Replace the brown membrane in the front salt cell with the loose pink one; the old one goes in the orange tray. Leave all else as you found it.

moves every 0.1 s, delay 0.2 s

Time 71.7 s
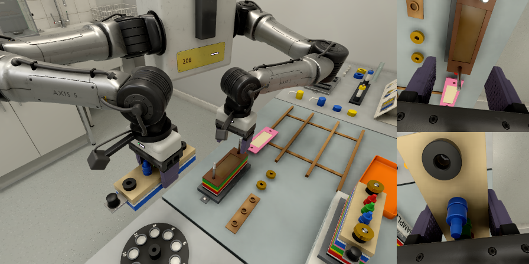C538 R476590324500600500422500563056e398539346 L522609372500600500423500563068e591564415

R496496483
R498497491
R500498496
hold
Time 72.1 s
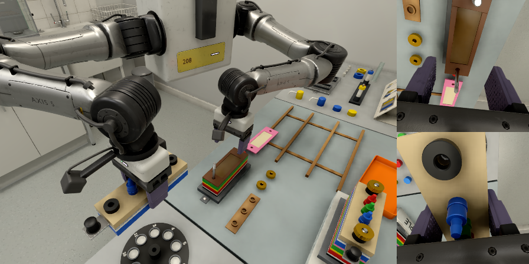C538 R474589315500600500423500563056e398539346 L522609372500600500422500563068e591564415

hold
hold
hold
L500505499
L500512499
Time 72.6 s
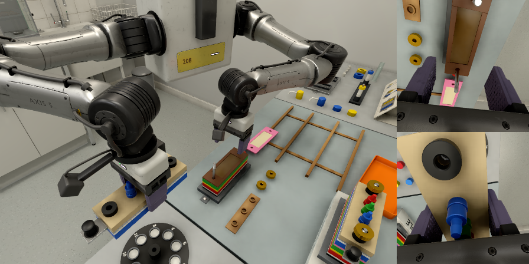C538 R474589315500600500423500563056e398539345 L522609372500600500422500563068e591564415

L500518500
L500522499
L500522499
L500521499
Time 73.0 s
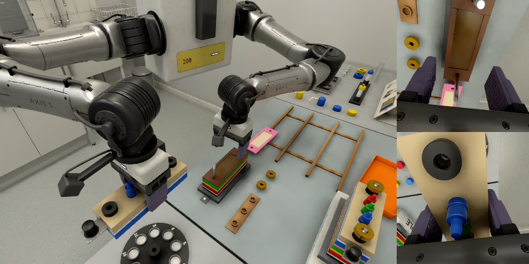C538 R474589315500600500423500563056e398539345 L522614372500600500422500563068e591566415

L500520500
L500520500
L500517499
L500514499
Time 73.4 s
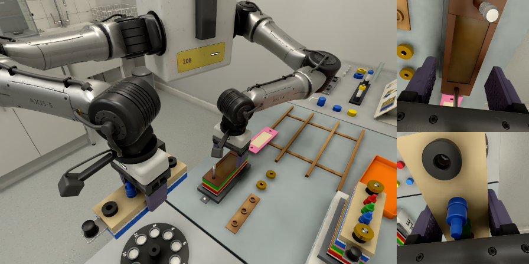C538 R474589315500600500423500563056e398539345 L522624372500600500422500563068e590573417

L500508499
hold
hold
L500499500500500500460
